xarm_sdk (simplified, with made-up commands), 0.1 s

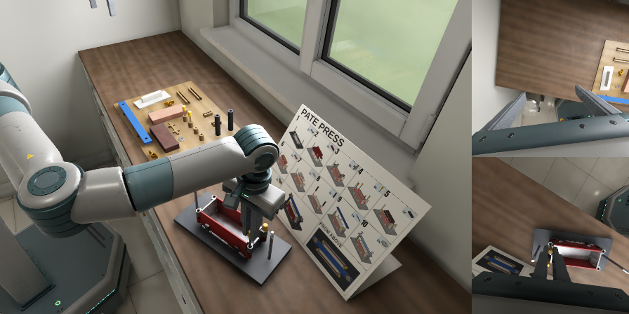R 301 -846 131, 0 0 -100, -2 100 0, 11. L 676 256 292, 0 0 -100, 0 -100 0, 128. Base. Camera -72 -1119 795, 56 48 -68, 65 -76 0
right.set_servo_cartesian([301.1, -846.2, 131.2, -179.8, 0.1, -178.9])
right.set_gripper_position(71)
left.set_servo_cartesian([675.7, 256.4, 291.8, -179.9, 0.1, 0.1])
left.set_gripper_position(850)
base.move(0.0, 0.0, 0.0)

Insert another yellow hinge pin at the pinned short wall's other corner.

right.set_servo_cartesian([300.8, -845.7, 123.7, -179.7, 0.2, -178.9])
right.set_gripper_position(0)
left.set_servo_cartesian([675.6, 256.5, 291.9, -180.0, 0.1, 0.1])
